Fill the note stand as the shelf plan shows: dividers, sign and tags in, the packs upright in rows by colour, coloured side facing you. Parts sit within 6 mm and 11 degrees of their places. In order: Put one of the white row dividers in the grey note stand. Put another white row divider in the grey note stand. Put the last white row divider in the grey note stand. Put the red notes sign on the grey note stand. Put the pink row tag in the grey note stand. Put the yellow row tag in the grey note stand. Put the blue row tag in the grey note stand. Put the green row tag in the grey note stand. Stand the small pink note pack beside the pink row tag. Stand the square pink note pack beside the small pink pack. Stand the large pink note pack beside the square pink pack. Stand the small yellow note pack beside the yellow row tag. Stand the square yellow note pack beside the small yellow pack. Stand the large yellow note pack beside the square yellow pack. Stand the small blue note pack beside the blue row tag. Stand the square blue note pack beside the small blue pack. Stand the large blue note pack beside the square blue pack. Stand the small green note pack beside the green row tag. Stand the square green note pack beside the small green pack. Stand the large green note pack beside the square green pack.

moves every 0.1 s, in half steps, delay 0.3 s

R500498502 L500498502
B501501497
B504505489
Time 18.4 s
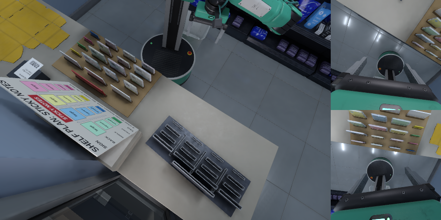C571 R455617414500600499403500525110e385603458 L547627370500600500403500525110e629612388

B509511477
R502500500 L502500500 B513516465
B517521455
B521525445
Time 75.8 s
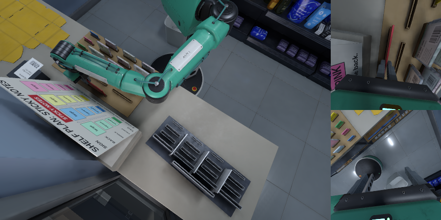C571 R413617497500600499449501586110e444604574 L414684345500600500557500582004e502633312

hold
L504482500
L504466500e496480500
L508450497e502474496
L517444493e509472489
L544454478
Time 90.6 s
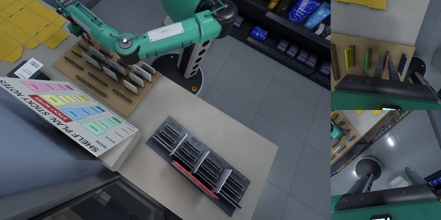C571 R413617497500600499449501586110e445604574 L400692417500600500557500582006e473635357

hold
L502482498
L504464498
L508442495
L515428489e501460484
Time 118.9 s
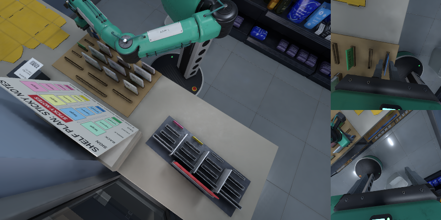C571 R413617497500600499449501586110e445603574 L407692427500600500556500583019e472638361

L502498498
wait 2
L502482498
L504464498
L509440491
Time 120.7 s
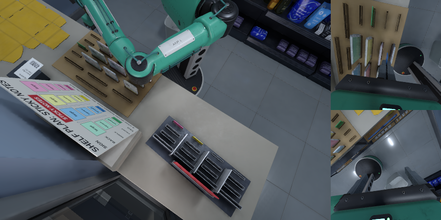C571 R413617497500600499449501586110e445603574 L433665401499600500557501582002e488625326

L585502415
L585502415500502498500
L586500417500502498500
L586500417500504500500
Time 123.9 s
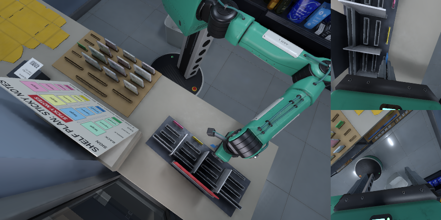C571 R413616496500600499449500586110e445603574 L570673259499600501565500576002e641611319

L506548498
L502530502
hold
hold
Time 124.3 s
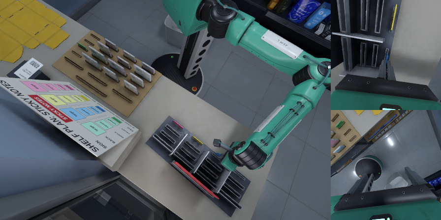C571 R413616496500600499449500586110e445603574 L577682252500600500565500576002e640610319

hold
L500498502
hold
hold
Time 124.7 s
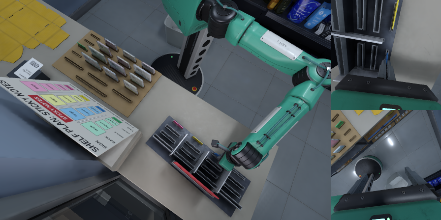C571 R413616496500600499449500586110e445603574 L577686252500600500565500576002e639610318

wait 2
L500500504
L500504504
L502508504
L502508504
L500508502e500506500
L500510502e498510496
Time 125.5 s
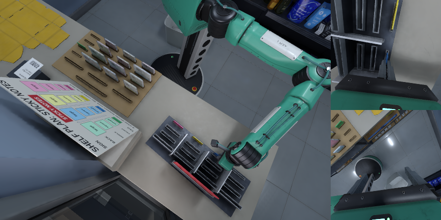C571 R413616496500600499449500586110e445603574 L577687252500600500565500576002e639610318

L500510502
L502510502
L502512502
L502508502
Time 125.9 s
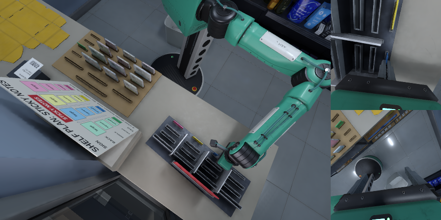C571 R413616496500600499449500586110e445603574 L576689253500600500565500576002e639611318

L502508502
L502508502
L502498502
hold
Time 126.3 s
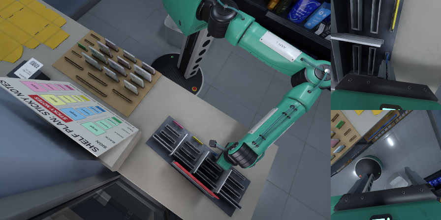C571 R413617496500600499449500586110e445603574 L577692253500600500565500576002e639611317

hold
L500498502
hold
hold
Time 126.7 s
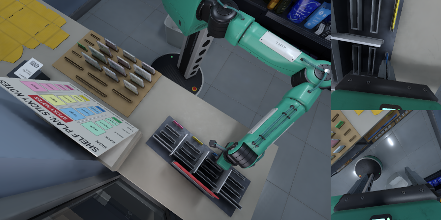C571 R413616496500600499449500586110e445603574 L577692253500600500564500576002e639611317

L502498502500500500514
L502498502500500500509
hold
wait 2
L500488500
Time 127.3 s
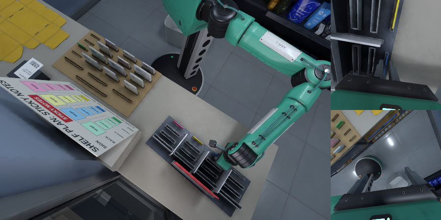C571 R413616496500600499449500586110e445603574 L577692253500600500565500576010e639611317

L500474500
L500454502
L498436504
L485432515
L465438533500500500508
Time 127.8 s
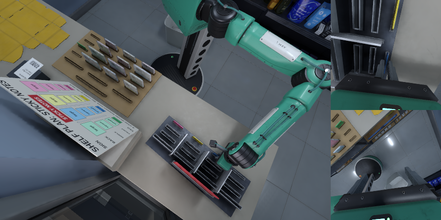C571 R413616496500600499449500586110e445603574 L577690252500600500565500576011e639611318

L442456551
L423476564e489508487
L415490571e482516479
L414494573
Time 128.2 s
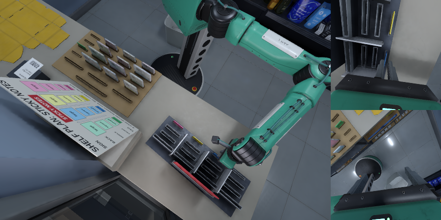C571 R413616496500600499449500586110e445603574 L573677255500600500564500577011e641610319

L414496573
L412496575
L412496573502498502500
L414496573
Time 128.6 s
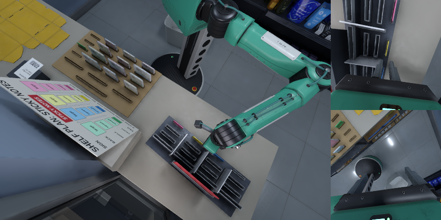C571 R413616496500600499449500586110e445603574 L556673270500600499564500576019e637612316

L414498573
L414498573500498500500
L414496573
L414496573500498500500
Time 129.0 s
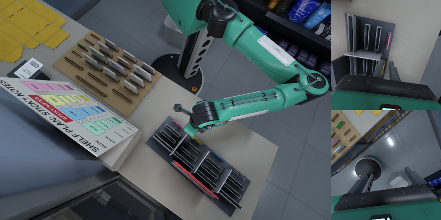C571 R413616496500600499449500586110e445603574 L537673285500600500564500577019e628614307

L414496573502498502500
L414496573502496502500e400522458
L414496573e391520463
L414496573500498500500e381518467
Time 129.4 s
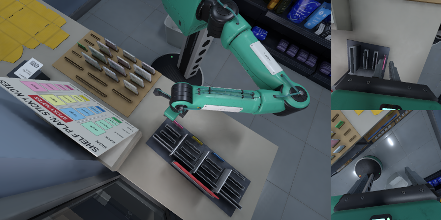C571 R413616496500600499449500586110e445603574 L519672300500600499563500578019e612619297

L416496573500498500500e380518476
L414496573500496500500e374514482
L416498573
L414498573500498502500
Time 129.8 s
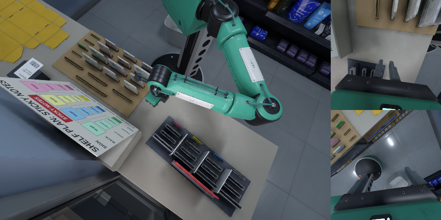C571 R413617496500600499449500586110e445603574 L500672316500600500561500579019e590624289

L415498571500496502500
L414500573
L414500573
L415498571500498500500e382500530
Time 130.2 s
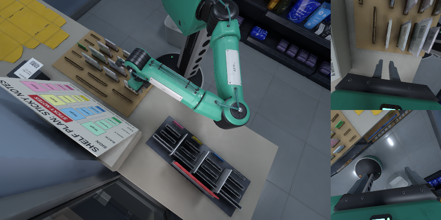C571 R413617497500600499449500586110e445603574 L482671331500600500559500581019e563627287

L415498571
L415498571502498502500
L416498573502498502500
L415498571500498502500
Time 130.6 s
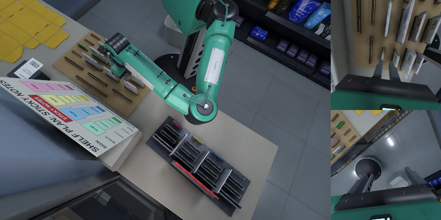C571 R413617497500600499449500586110e445603574 L463672347501600499558500582019e537629292

L415498571
L415500569e411494563
L415500569
L415498571
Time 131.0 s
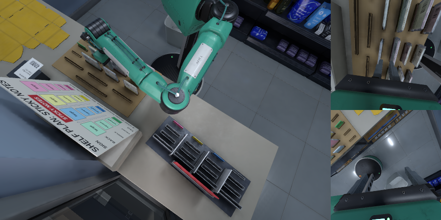C571 R413617497500600499449500586110e445603574 L445671362501600500556500583019e515629302

L415498571
L415498569
L413498569
L413498571e434484598
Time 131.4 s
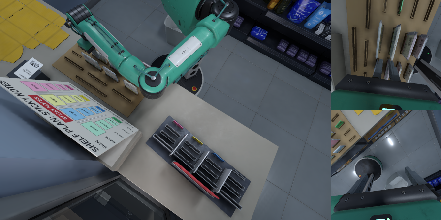C571 R413617497500600499449500586110e445603574 L426672378501600500556500583019e496628317

L417500569
L423506562
L436508551
L453508536
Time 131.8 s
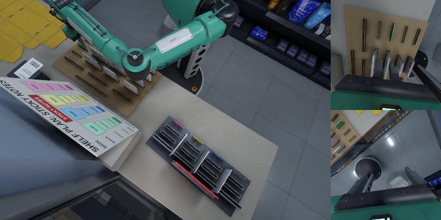C571 R413617497500600499449500586110e445603574 L408672393501600500556500583019e481626336

L473506518
L490502505
hold
hold
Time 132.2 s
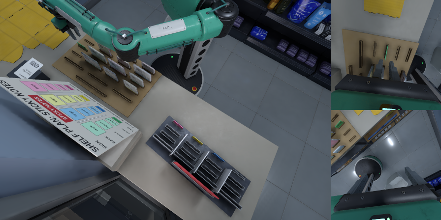C571 R413617497500600499449501586110e445603574 L394673405501600500556500583019e472625355

hold
hold
hold
L504498498
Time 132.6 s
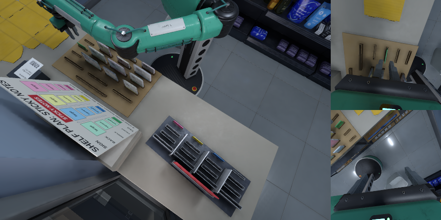C571 R413617497500600499449501586110e445603574 L392674406500600500556500583019e472625357

hold
L504498498
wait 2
L506514500
L508530499
L508548499
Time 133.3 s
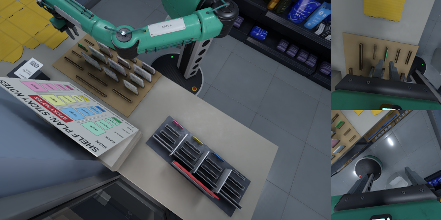C571 R413617497500600499449501586110e445603574 L392674406500600500556500583019e472625357

L504556500
L504552500
L504544500e499518508
L504532500
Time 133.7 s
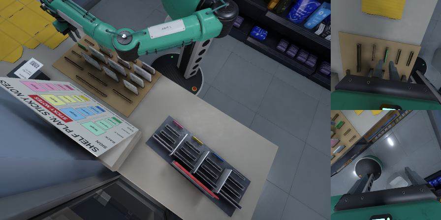C571 R413617497500600499449501586110e445603574 L393680406500600500556500583019e472629356

L504524498
hold
L502502498
hold
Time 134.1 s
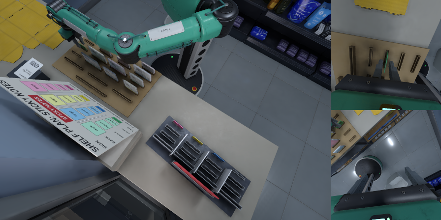C571 R413617497500600499449501586110e445603574 L393690406500600500556500583019e473633357

L502498500500500500481
hold
hold
hold
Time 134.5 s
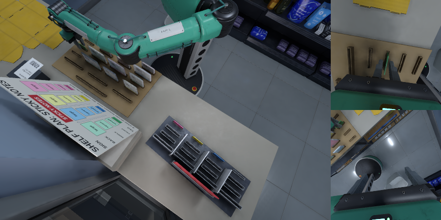C571 R413617497500600499449501586110e445603574 L393692406500600500556500583019e473634357

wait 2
L504480500
L504460500
L502436500
L504418500
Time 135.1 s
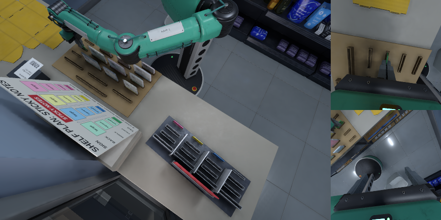C571 R413617497500600499449501586110e445603574 L393692406500600500556500583002e473634357

L510410495
L521416484e502456480
L545436462e521468442
L573456440
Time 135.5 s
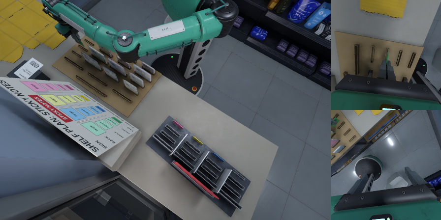C571 R413617497500600499449501586110e445603574 L393680406500600500556500583002e472629356

L594478424
L606494415
L609500413e576514392
L609500413e582510399
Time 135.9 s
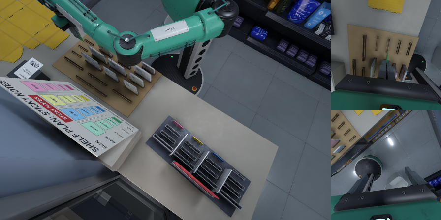C571 R413617497500600499449501586110e445603574 L401666399499600500556501583002e477622343

L609498413500502498500e591508404
L609498413e599508410
L611500411500502498500e602510420
L609502413e610508425
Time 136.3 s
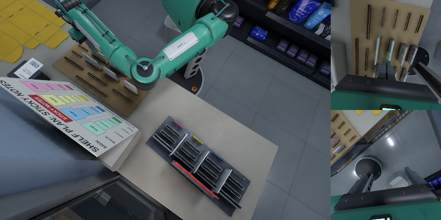C571 R413617497500600499449501586110e445603574 L423665380499600500556501583002e493625319

L609502413500502498500e617508432
L609500413e624502440
L609500413500502498500e630498447
L609500411502504498500
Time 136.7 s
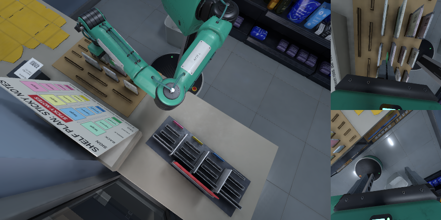C571 R413617497500600499449501586110e445603574 L446665362499600500557501582002e516626301

L609498411
L609500411500504498500
L609502411
L607500413500502500500
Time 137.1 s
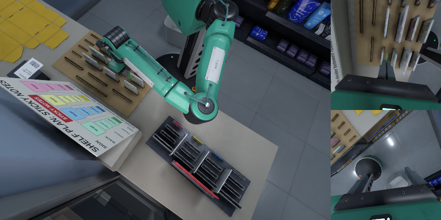C571 R413617497500600499449501586110e445604574 L468665343499600500559500581002e543626290

L609500413500502500500e648480514
L607500413500504500500e644476524
L607502413e637476535
L607502413498502498500
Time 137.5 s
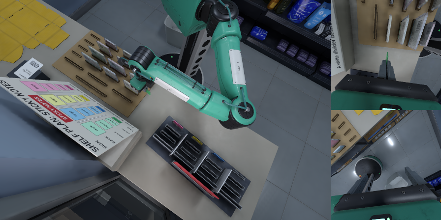C571 R413617497500600499449501586110e445604574 L490665325500600500561500580002e575625287

L606500415498502498500
L607500413
L607500413500502500500
L607500413498504500500
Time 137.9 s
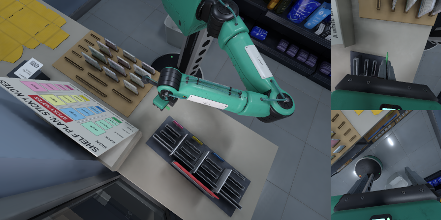C571 R413616497500600499449501586110e445603574 L513666306500600500562500578002e605620294

L606500415e573482554
L606500415e562488551
L608500415e548488544
L608500415e537490537
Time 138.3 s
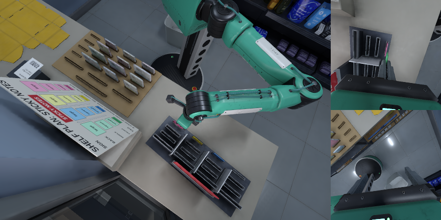C571 R413616496500600499449501586110e445603574 L535666287500600500564500577002e627615306

L608502415e531492532
L606500415e522492524
L607500413e513494515
L606502415e507498507
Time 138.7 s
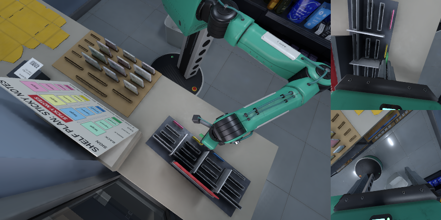C571 R413617496500600499449500586110e445603574 L557667269500600500564500577002e638612316

L602502418
L596506422
L583520433
L566538447
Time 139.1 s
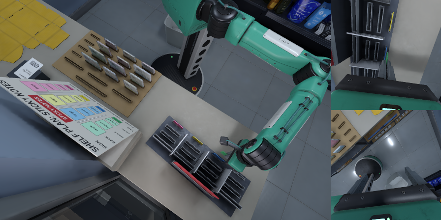C571 R413616496500600499449500586110e445603574 L580667250499600501564500577002e642611320

L547556462
L530564476
L513562489
L504552498
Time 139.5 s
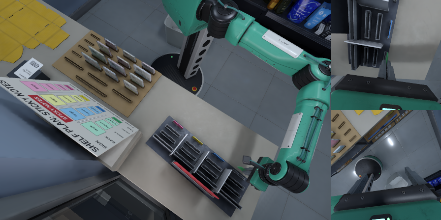C571 R413616496500600499449500586110e445603574 L598672236499600500564500577002e640611319

L498530502
hold
L500498502
hold
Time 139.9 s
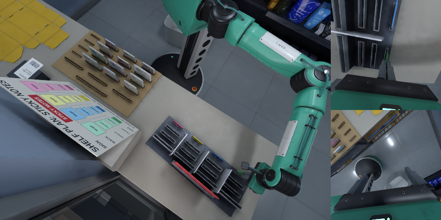C571 R413616496500600499449500586110e445603574 L602685232500600500564500577002e638612316

hold
hold
L498498504e502506502
Le502506502
hold
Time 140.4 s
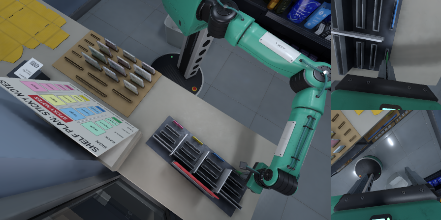C571 R413616496500600499449500586110e445603574 L602687232500600500564500577002e638612316

hold
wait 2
L500496502
hold
hold
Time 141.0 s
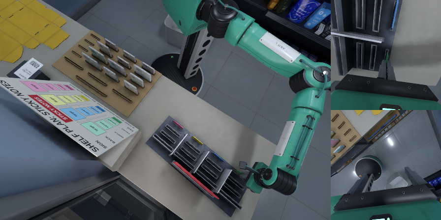C571 R413616496500600499449500586110e445603574 L601687232500600500564500577002e638613316

hold
L500500502
L498504502
L498506502500502500500
L500508502
L502510502
L502510502
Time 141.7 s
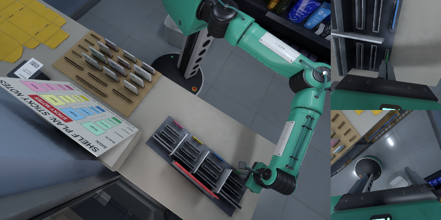C571 R413616496500600499449500586110e445603574 L601687232500600500564500577002e638613316

L502508502
L500508502
L500510502
L500510502
